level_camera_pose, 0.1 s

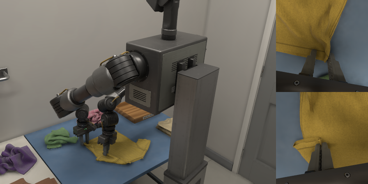R -143 935 1221, -10 99 -9, 54 13 83, 2. L -279 941 1321, 1 100 1, -72 1 -69, 25. Base. Camera 1755, 2 41 91, 100 -4 0
R464734555490599491554513583002 L430735580501600501428501431025 B500500500

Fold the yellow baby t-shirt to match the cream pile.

R464734555490599492553512584001 L431736581500600500428500430019
